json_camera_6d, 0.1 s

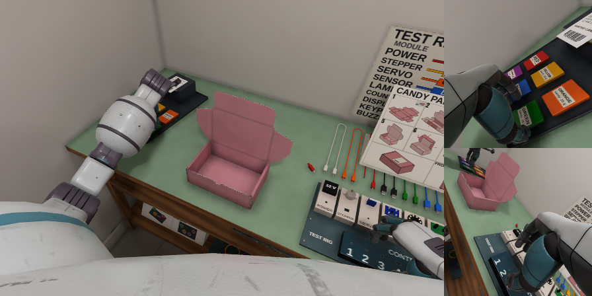R 373 241 595, 1 52 85, -19 -84 51, 60, tips 21 18 153, 30 98 155, 5 98 154. L -298 -109 1075, -1 70 72, 81 42 -40, 60, tips 21 -18 153, 30 -97 155, 6 -98 154. Base. Camera 1558, 1 -69 -72
{"right": {"position": [0.373, 0.241, 0.595], "rotation": [-0.983, 0.161, -0.091, -0.185, -0.839, 0.512], "gripper": 0.060, "thumb": [0.021, 0.018, 0.153], "index": [0.030, 0.098, 0.155], "middle": [0.005, 0.098, 0.154]}, "left": {"position": [-0.298, -0.109, 1.075], "rotation": [0.581, -0.579, 0.572, 0.814, 0.420, -0.402], "gripper": 0.060, "thumb": [0.021, -0.018, 0.153], "index": [0.030, -0.097, 0.155], "middle": [0.006, -0.098, 0.154]}, "base": [0.000, 0.000, 0.000]}

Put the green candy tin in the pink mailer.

{"right": {"position": [0.373, 0.241, 0.595], "rotation": [-0.983, 0.161, -0.091, -0.185, -0.839, 0.512], "gripper": 0.060, "thumb": [0.021, 0.017, 0.153], "index": [0.030, 0.098, 0.155], "middle": [0.005, 0.098, 0.154]}, "left": {"position": [-0.299, -0.105, 1.083], "rotation": [0.589, -0.580, 0.563, 0.808, 0.429, -0.403], "gripper": 0.058, "thumb": [0.021, -0.020, 0.153], "index": [0.030, -0.097, 0.155], "middle": [0.006, -0.098, 0.154]}, "base": [0.000, 0.000, 0.000]}
